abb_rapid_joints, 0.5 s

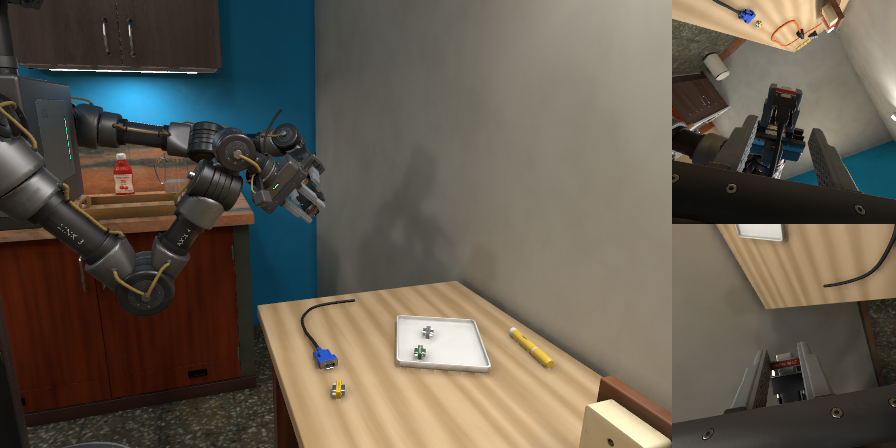R joints 33 -9 2 118 -1 -102 -79, 634 -201 229, 76 13 -64, -65 24 -72, 30. L joints 77 1 -60 35 -64 44 -19, 643 -99 255, -16 -97 -16, 65 -23 72, 55. Torso joints 720. Camera 407 -1095 440, 29 92 -25, 96 -30 0
T_ROB_R: MoveAbsJ [33.0,-8.6,1.6,118.4,-1.4,-101.7,-78.8], vmax, fine, tool0;
T_ROB_R: g_MoveTo 29.7;
T_ROB_L: MoveAbsJ [77.5,1.5,-60.2,35.3,-64.5,43.9,-19.3], vmax, fine, tool0;
T_ROB_L: g_MoveTo 54.8;
Set_torso [720.1];

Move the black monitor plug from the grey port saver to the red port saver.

T_ROB_R: MoveAbsJ [32.9,-8.9,2.6,118.6,-1.2,-101.9,-80.0], vmax, fine, tool0;
T_ROB_R: g_MoveTo 0.0;
T_ROB_L: MoveAbsJ [77.6,2.2,-60.4,35.6,-64.9,44.4,-19.5], vmax, fine, tool0;
